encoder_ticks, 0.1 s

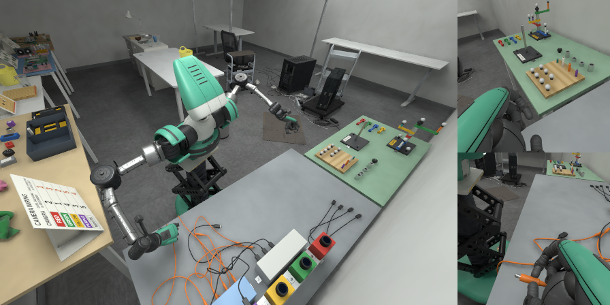R joints 107 108 -112 99 129 -92 -67, 248 -439 864, -46 22 -86, 44 90 0, 0, tips 17 35 106, 19 55 108, 7 45 63, -10 43 56, -22 42 51. L joints 60 117 -55 131 -121 55 -69, 440 470 990, 44 -20 -88, -42 -91 0, 14, tips 17 -27 107, 17 -68 108, 6 -43 74, -10 -40 66, -21 -39 59. Torso joints 212. Base. Camera 711 -613 1748, -44 59 -68, 79 61 2
3270,3281,769,3173,3520,1004,1284,0,17,35,106,19,55,108,7,45,63,-10,43,56,-22,42,51,2736,3375,1425,3535,674,2669,1263,14,17,-27,107,17,-68,108,6,-43,74,-10,-40,66,-21,-39,59,212,0,0,2048

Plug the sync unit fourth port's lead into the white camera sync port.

3270,3278,767,3170,3521,1004,1282,0,18,40,104,20,50,105,7,45,62,-11,44,55,-22,42,51,2735,3373,1426,3535,674,2671,1264,13,17,-27,107,17,-68,108,6,-43,74,-10,-40,66,-21,-39,59,213,0,-1,2050
